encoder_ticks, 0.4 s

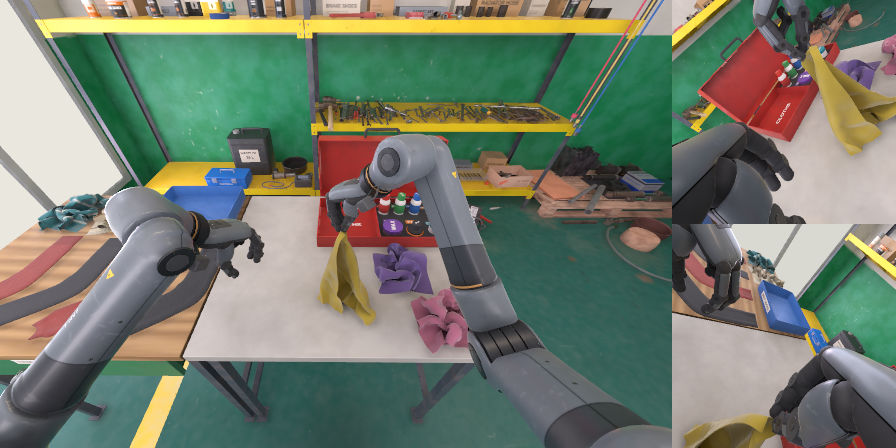R joints 40 15 -8 99 -139 98 165, 551 -16 1078, -1 0 -100, 66 75 -1, 0, tips 16 45 123, 24 55 125, 6 48 124, -14 42 56. L joints 10 44 -7 139 50 -90 13, 475 197 1041, 0 1 -100, -84 54 1, 36, tips 16 -20 123, 26 -73 125, 6 -73 125, -13 -40 67. Torso joints 700. Base. Head 0 42. Camera 134 1 1462, 74 0 -67, 0 -100 0
2501,2216,1962,3179,462,3167,3923,0,16,45,123,24,55,125,6,48,124,-14,42,56,2158,2551,1965,3630,2613,1025,2194,36,16,-20,123,26,-73,125,6,-73,125,-13,-40,67,700,0,0,2048,2049,2527

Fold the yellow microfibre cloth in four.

2485,2211,1950,3122,460,3104,3873,0,21,69,111,23,41,119,6,37,118,-13,42,57,2136,2535,1896,3633,2532,1061,2229,35,16,-21,123,26,-72,125,6,-72,124,-13,-40,67,700,0,0,2048,2048,2526
